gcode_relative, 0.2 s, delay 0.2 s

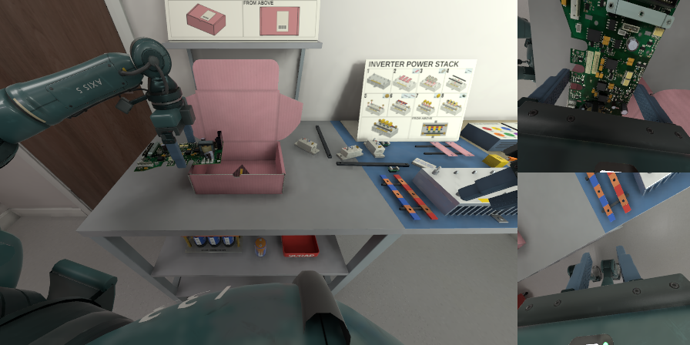R 385 -293 962, 27 16 -95, 0 -99 -17, 40. L 432 309 918, 1 -4 -100, 94 33 0, 103. Base. Head 15 42. Camera 110 22 1183, 72 19 -67, 26 -97 0

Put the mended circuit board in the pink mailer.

T2 G91 G1 X13.4 Y-34.0 Z0.0 A0.3 B0.1 C-1.7 S89.5
